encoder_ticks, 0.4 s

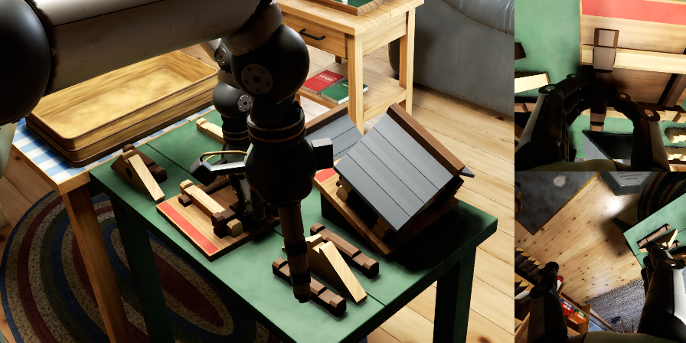R joints 136 51 -131 118 -75 23 59, 466 -304 1161, 0 0 -100, 0 100 0, 126, tips 0 -75 145, 23 74 147, 0 74 147, -23 74 147. L joints 76 39 -107 102 -65 -15 88, 460 185 865, 0 -3 -100, -46 89 -3, 21, tips 0 20 144, 23 -19 146, 0 -19 146, -23 -19 146. Torso joints 851. Base. Camera 385 -899 1680, 8 82 -57, 98 -16 -10
3599,2631,555,3387,1196,2306,2723,126,0,-75,145,23,74,147,0,74,147,-23,74,147,2916,2491,834,3206,1304,1879,3051,21,0,20,144,23,-19,146,0,-19,146,-23,-19,146,851,0,0,2048

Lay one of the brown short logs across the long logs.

3599,2631,555,3386,1196,2306,2723,126,0,-75,145,23,74,147,0,74,147,-23,74,147,2917,2492,835,3207,1302,1880,3051,23,0,21,144,23,-20,146,0,-20,146,-23,-20,146,850,0,0,2048
